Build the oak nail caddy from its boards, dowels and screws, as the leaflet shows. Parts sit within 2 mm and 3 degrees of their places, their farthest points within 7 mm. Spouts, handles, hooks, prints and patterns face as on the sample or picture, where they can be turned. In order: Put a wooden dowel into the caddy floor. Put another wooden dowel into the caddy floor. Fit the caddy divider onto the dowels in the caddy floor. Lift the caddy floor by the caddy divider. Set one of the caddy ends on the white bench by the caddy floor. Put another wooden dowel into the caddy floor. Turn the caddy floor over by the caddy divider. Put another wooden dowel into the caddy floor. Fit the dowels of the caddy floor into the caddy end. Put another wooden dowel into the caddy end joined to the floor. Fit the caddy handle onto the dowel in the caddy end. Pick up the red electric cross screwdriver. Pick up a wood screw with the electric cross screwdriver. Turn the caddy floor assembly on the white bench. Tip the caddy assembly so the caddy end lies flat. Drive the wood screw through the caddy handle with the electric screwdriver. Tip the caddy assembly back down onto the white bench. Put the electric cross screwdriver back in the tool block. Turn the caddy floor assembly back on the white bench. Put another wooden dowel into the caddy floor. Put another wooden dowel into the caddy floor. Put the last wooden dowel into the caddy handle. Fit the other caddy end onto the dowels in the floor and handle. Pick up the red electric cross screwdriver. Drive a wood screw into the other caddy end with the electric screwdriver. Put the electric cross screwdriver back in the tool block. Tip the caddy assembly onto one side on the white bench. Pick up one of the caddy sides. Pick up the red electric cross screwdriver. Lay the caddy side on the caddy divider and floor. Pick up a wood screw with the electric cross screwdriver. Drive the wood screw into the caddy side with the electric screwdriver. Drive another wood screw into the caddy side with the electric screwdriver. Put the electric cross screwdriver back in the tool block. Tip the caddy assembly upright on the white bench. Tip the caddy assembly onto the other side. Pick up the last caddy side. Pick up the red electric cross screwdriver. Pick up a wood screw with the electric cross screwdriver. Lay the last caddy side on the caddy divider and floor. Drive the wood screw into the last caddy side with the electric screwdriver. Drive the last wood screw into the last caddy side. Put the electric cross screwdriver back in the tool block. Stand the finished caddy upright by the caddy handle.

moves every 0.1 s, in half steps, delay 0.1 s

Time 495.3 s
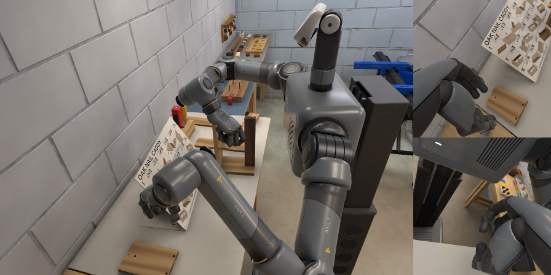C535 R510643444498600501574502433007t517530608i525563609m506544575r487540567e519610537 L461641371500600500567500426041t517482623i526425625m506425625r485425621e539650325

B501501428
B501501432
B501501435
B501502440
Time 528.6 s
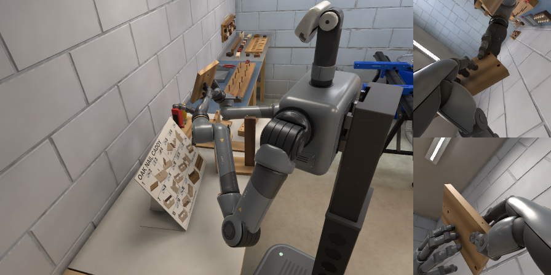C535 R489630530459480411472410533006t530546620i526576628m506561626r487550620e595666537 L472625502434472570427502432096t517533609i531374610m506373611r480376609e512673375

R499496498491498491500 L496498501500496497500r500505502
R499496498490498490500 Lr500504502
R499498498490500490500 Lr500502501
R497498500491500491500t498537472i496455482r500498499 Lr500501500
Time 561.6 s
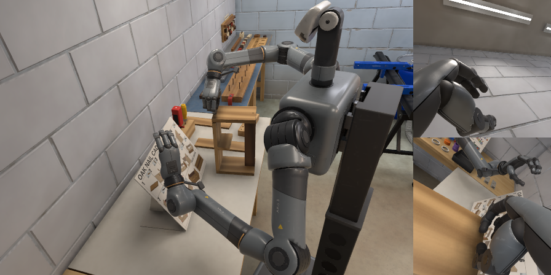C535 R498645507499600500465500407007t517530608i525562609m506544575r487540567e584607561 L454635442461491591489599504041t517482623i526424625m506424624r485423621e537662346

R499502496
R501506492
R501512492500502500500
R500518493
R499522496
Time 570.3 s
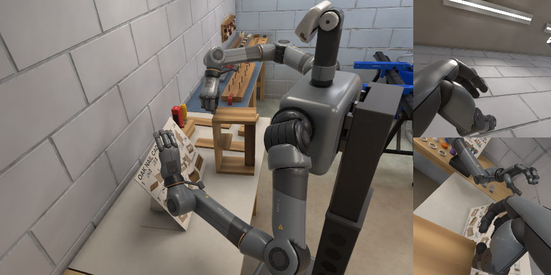C535 R497639498499600500464500407006t517530608i525563609m506544575r487540566e579605560 L454635442461491591489599504041t517482623i526424625m506424624r485423621e537662346

hold
hold
hold
R500502500
hold
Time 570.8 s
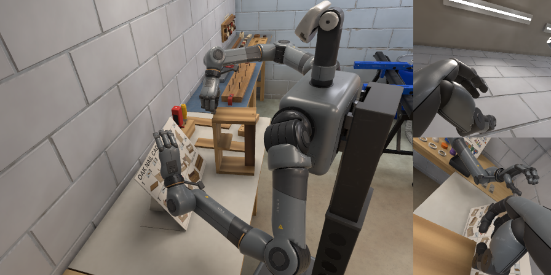C535 R497640498499600500464500407007t517530607i525563609m506544575r487540566e579605560 L454635442461491591489599504041t517482623i526424625m506424624r485423621e537662346

hold
hold
Rt500499502i500502503m500500502
Rt499492509i501511511m500501513r500499506
Rt499476515i502528516m500514534r500503528
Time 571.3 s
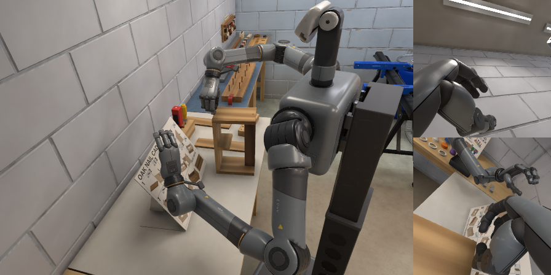C535 R497640498499600500464500407010t517528610i526566614m506544578r487540568e579605560 L454635442461491591489599504041t517482623i526424625m506424624r485423621e537662346

Rt500466513i503537511m500544546r498531551
Rt501467506i503531503m500554535r496559547
Rm500548516r495558526
Rt500490498m500524501r496540504
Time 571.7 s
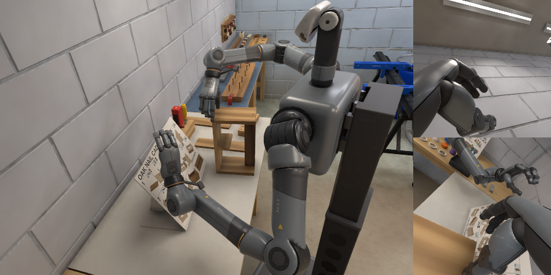C535 R497640498499600500464500407092t517491623i529604624m506595625r484589623e579605560 L454635442461491591489599504041t517482623i526424625m506424624r485423621e537662346

Rm500512499r498518498
hold
hold
hold
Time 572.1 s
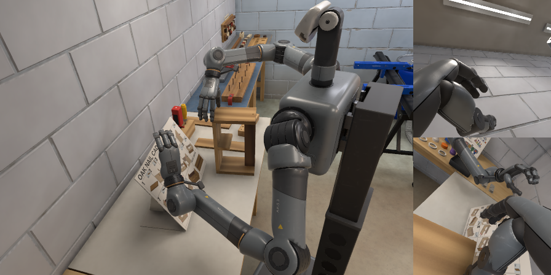C535 R497640498499600500464500407096t517487622i529604624m506607624r482607621e579605560 L454635442461491591489599504041t517482623i526424625m506424624r485423621e537662346

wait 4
R504496499497500502500t500505501i500499500m500498500r500499500
R509492499493500507500t500513502i499494501m500492501r501493500
R519486499488502514500t500516501i499489500m500487500r501488500
R528478497483502517500t500508501i499491499m500488500r501488500
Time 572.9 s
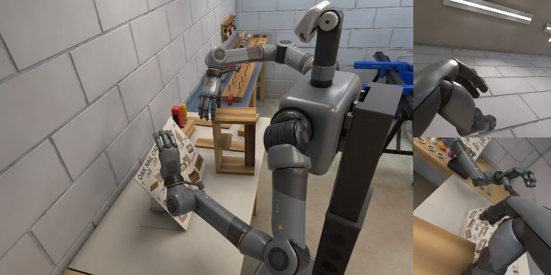C535 R498639497496600496464495407088t517495623i528598626m506602625r482602621e581606560 L454635441461491591489599504041t517482623i526424625m506424624r485423621e537662346

R534472495479502522500t500505500m500490500r501489500
R536468496474502526500t500503500i500500499m500495500r500495500
R538468495473502527500t500502500i500500501m500499500r500496500
R537470493475504528500t500509500i500495500m500499500
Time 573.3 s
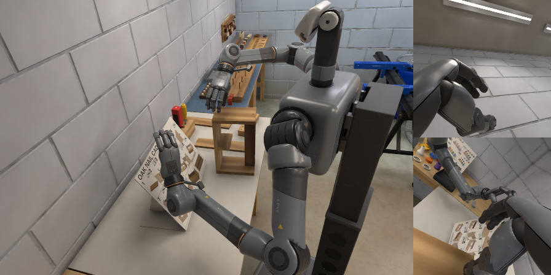C535 R506631495475594478466470411071t517504624i528592625m506590625r484590621e600612564 L454635442461491592489599504041t517482623i526424625m506424624r485423621e537662346

R530474498477508526500t500501500i500497500m500499500
R522478504476510525500t500505500i500499500m500498500
R509484516475512528500t500497500i500501500m500499500
R493492527477514526500
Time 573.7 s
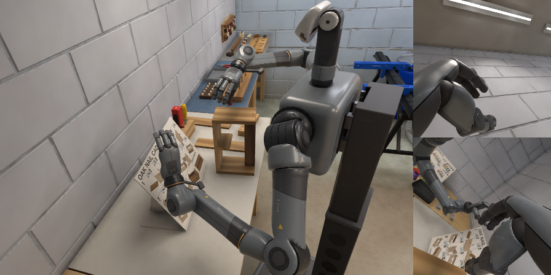C535 R510625496455582465468448420065t517508624i527589625m506589625r484589621e616618563 L454635442461491592489599504041t517482623i526424625m506424624r485423621e537662346

R480500537478516524500
R472504543478518524500
R470506544479520522500
R470504544481524521500
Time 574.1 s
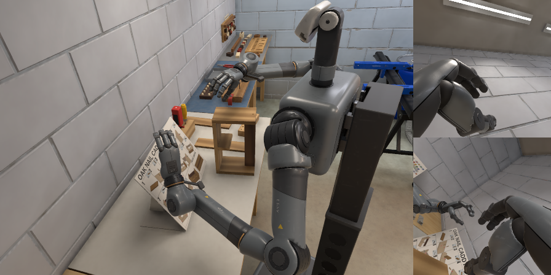C535 R504625504436566460470431435067t517505624i527589625m506589625r484589621e622632559 L454635442461491592489599504041t517482623i526424625m506424624r485423621e537662346

R470504544481526518500
R470504544483528517500
R470504544483530514500
R468502545484532512500
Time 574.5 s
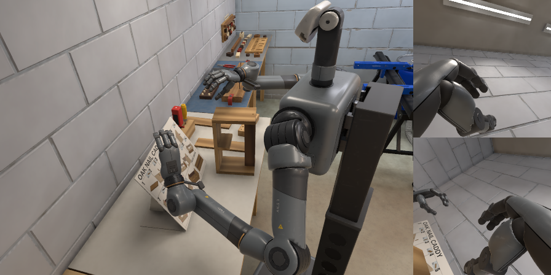C535 R498625513422553465468420450067t517505624i527589625m506589625r484589621e624642554 L454635442461491592489599504041t517482623i526424625m506424624r485423621e537662346

R467502543484532509500
R466502542485532506500
R466500542485534503500
R464502543487536499500
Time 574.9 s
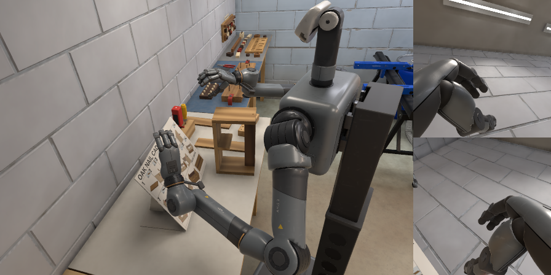C535 R490625524413544479463413469067t517505624i527589625m506589625r484589621e623652549 L454635442461491591489599504041t517482623i526424625m506424624r485423621e537662346

R464504543488534494500
R464508539489534491500
R461516535489534488500
R460522534489532485500
